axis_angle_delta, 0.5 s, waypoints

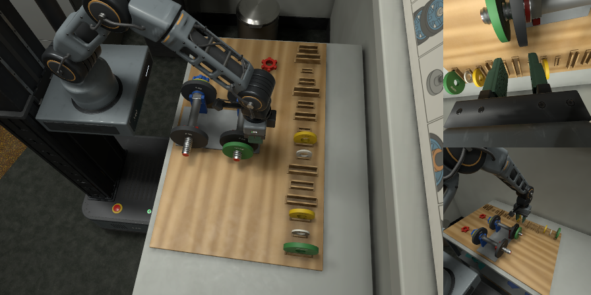R 552 -117 181, 1 0 -100, 3 100 0, 34. Base. Camera 575 -585 1006, -12 45 -89, 99 12 -7

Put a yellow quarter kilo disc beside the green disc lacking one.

position: 13.3 6.1 -6.9; rotation: 0.13 -0.99 0.00 2.2
base: 0.0 0.0 0.0
